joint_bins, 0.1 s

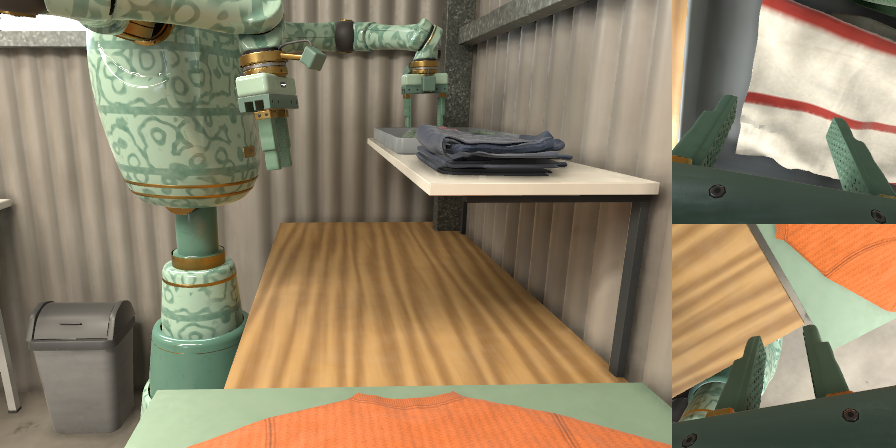R joints 69 81 -74 130 -134 99 21, 343 -351 1147, 14 -1 -99, -4 -100 1, 32. L joints 99 47 -102 87 124 -99 0, 508 294 1182, 3 0 -100, 94 34 3, 74. Torso joints 515. Base. Camera 607 -1060 1229, -23 94 -23, 97 24 0

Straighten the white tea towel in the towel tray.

128 128 128 128 128 128 128 74 127 128 128 128 128 128 125 171 128 128 128 128
